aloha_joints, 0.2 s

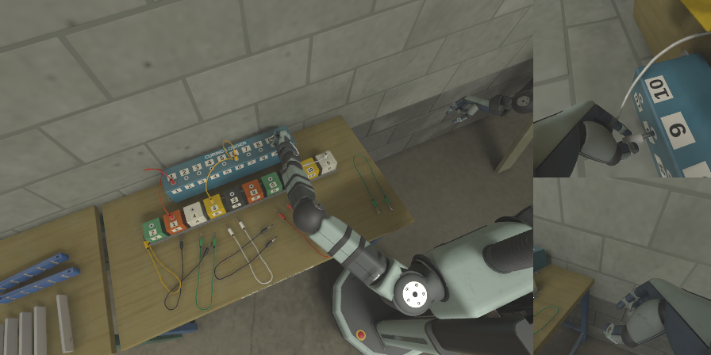R joints 159 17 -35 109 -45 -16 6, 506 -306 1074, 7 57 -82, 99 -14 -1, 15, tips 13 20 104, 12 59 106, 6 36 62, -8 34 55. L joints 109 33 36 69 0 14 -107, 752 300 955, 66 45 -60, -65 75 -16, 4, tips 11 -26 105, 13 -47 106, 5 -37 53, -8 -36 47. Torso joints 703. Base. Camera 113 517 1915, 45 -12 -89, -36 -93 -6
[1.904, 0.575, 0.623, 1.211, -0.005, 0.252, -1.874, 0.04, 0.011, -0.026, 0.105, 0.013, -0.047, 0.106, 0.005, -0.037, 0.053, -0.008, -0.036, 0.047, 2.781, 0.304, -0.603, 1.899, -0.786, -0.274, 0.100, 0.19, 0.013, 0.020, 0.104, 0.012, 0.059, 0.106, 0.006, 0.036, 0.062, -0.008, 0.034, 0.055, 0.703, 0.000, 0.000, 0.000]

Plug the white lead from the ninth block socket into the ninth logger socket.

[1.885, 0.569, 0.620, 1.199, -0.018, 0.254, -1.873, 0.00, 0.013, -0.038, 0.101, 0.015, -0.035, 0.102, 0.005, -0.037, 0.053, -0.008, -0.036, 0.048, 2.779, 0.304, -0.601, 1.897, -0.785, -0.273, 0.102, 0.19, 0.013, 0.019, 0.105, 0.012, 0.059, 0.105, 0.006, 0.036, 0.062, -0.008, 0.034, 0.055, 0.703, 0.000, 0.000, 0.000]
